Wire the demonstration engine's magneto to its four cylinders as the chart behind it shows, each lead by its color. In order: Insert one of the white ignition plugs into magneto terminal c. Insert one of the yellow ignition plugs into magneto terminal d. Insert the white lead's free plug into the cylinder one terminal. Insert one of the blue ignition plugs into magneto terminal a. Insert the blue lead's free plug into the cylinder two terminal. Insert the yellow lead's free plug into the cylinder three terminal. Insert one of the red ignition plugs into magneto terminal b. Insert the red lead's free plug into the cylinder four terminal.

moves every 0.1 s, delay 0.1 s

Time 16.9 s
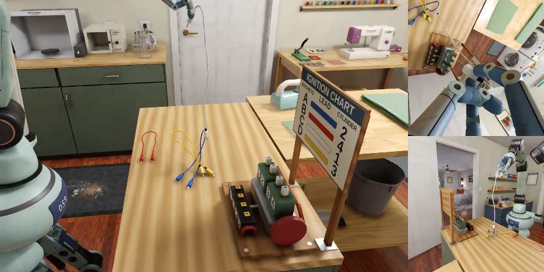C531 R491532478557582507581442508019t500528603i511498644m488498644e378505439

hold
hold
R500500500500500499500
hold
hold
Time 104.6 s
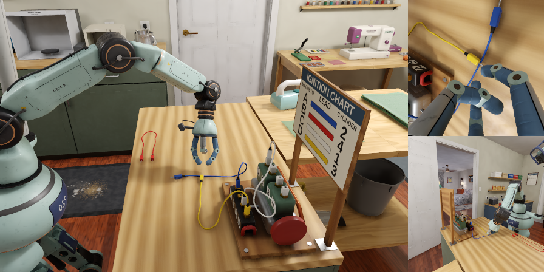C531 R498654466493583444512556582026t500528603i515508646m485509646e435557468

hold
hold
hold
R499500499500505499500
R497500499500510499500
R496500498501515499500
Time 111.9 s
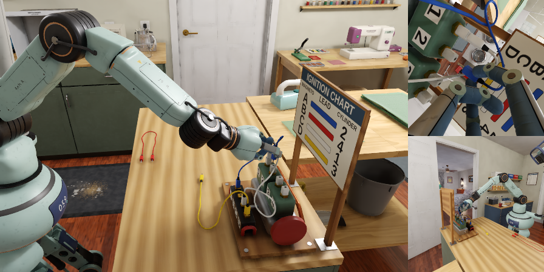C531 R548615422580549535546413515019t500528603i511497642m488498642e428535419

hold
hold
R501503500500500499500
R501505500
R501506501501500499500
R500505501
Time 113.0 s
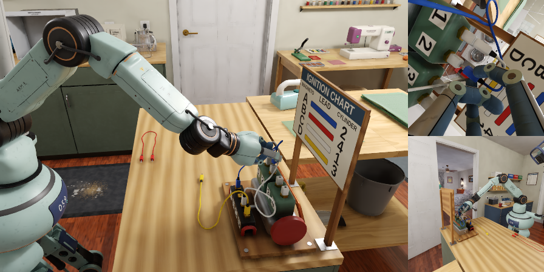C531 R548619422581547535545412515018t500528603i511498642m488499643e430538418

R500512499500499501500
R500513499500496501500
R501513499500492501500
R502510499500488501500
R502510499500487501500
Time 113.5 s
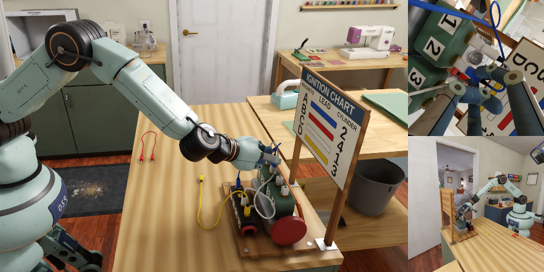C531 R548622422578546541543412518018t500528603i511501643m489502643e432542415

R503511499500487501500
R502511499499489501500
R502511500499498501500
R502511502500508501500
R501510503500513501500
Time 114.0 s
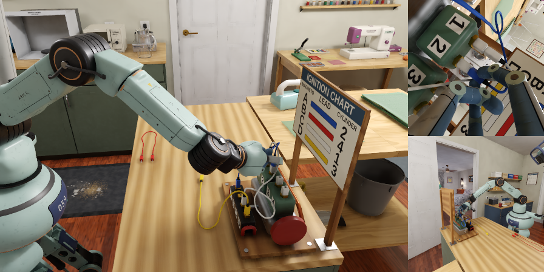C531 R548623421571546552539411525019t500528603i512504644m489504644e434546412

R501510503500514502500
R501510503500515502500
R501509502500514502500
R502505502500509502500
R502502501
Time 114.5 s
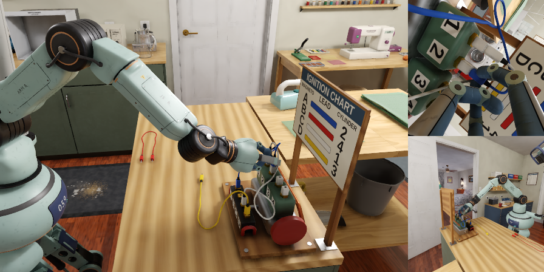C531 R547623421582546534544411513019t500528603i512503644m489506644e431539418

R502500501499501501500
R502499501
hold
hold
hold
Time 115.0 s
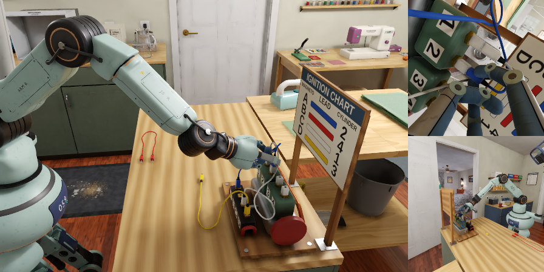C531 R548622422583547531546412513018t500528603i511499643m489501643e430538419

hold
Ri507505499m492505499
Ri513508498m487507498
Ri513507498m487507498
Ri511507500m489507500
Ri499503504m500502504
Ri493502505m506500505
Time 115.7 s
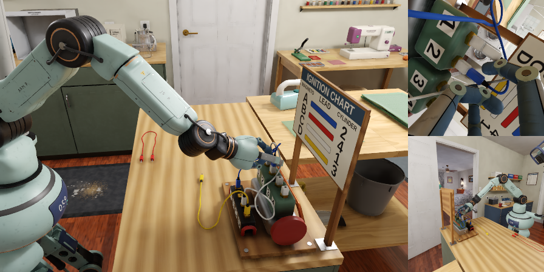C531 R548623422582547531546412513035t500528603i524506640m477508641e430538419

Ri492500504m507499504
Ri494500502m505499502
Rm503499501
Ri498500501
Rm501500500
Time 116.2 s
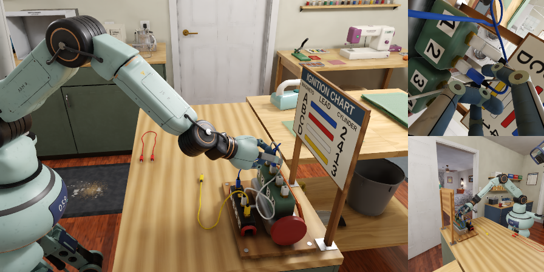C531 R548623422582547531546412513027t500528603i516508646m484508646e430538419

hold
R499500499
R492496497
R483493495501502501500
R475491495504508503500
R471492497507515505500
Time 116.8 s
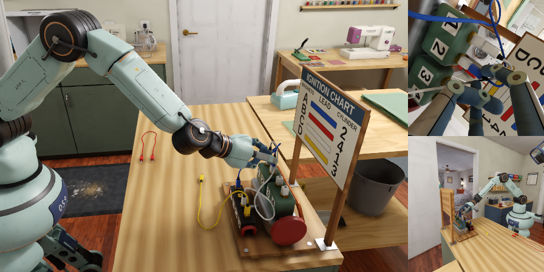C531 R543621420583548529547412510026t500528603i515508647m485508646e428535419

R472496502510520506500
R473500505511523508500
R474504507512523510500
R474506509512522512500
R474509511511520515500
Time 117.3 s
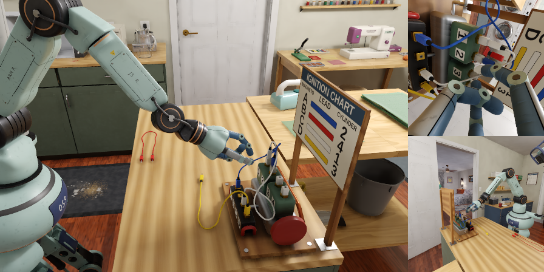C531 R527621422581558505557423469026t500528603i515508647m485508646e415522428

R474511513511519518500
R476513515510518520500
R477514516509517521500
R478516517509517520500
R480517516510518519500
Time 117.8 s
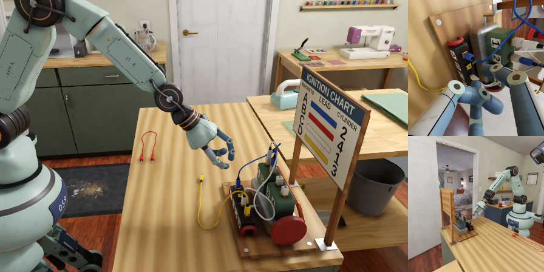C531 R513628430555583494562454437026t500528603i515508647m485508646e412519434

R481519516512518518500
R482520516515517517500
R484520515517516516500
R486520513518515514500
R488520512518515514500
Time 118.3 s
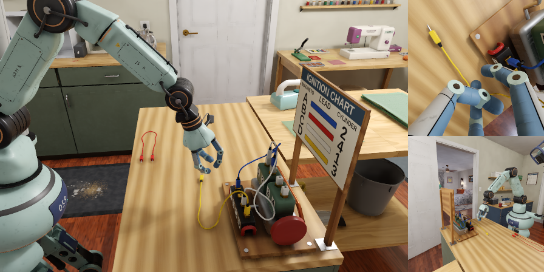C531 R503638438529596504548489413026t500528603i515508647m485508646e416523435

R489519512518515514500
R491518510519515513500
R493518508520515513500
R495516507520515513500
R496516506520515512500
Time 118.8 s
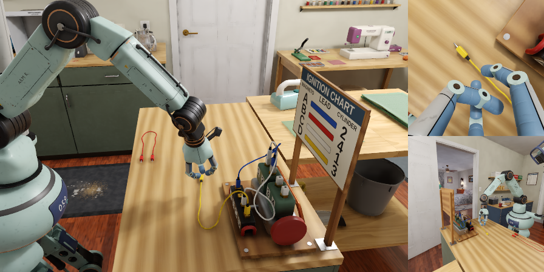C531 R497649445508593536515534407026t500528603i515508647m485508646e427533429

R497513505518512510500
R498511504515510508500
R500509503511507506500
R500508503507505504500
hold
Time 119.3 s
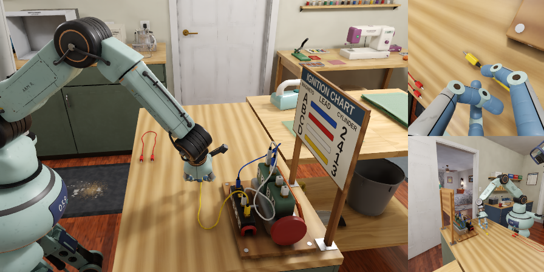C531 R496654447504583556495556417026t500528603i515508647m485508646e432540424

R500501501501501500500
hold
hold
R501504504500498501500
R502509510
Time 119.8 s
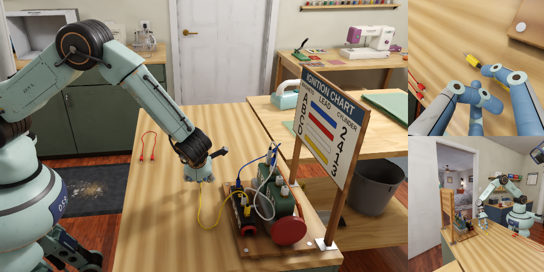C531 R496655448504582557493557418026t500528603i515508647m485508646e433541423

R502512514
R501511515500499500500
R501509513
R500508509
R500505505
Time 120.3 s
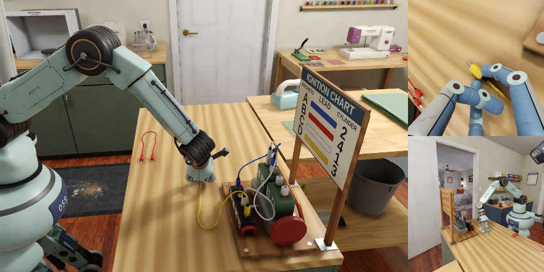C531 R497661455502582557495557418026t500528603i515508647m485508646e436545426

R500504503
hold
hold
hold
Ri483491492m518490491
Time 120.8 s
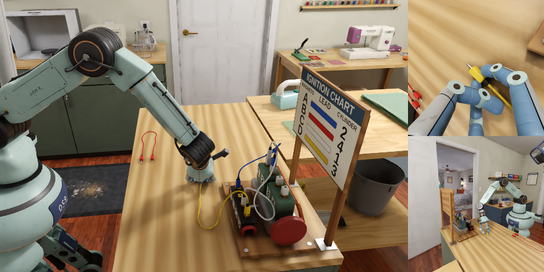C531 R497662456502582557495557418026t500528603i515508647m485508646e437546427

Ri475486483m525486482
Ri475486481m525486481
Ri473491481m527491480
Rm529497480
Rm530500480
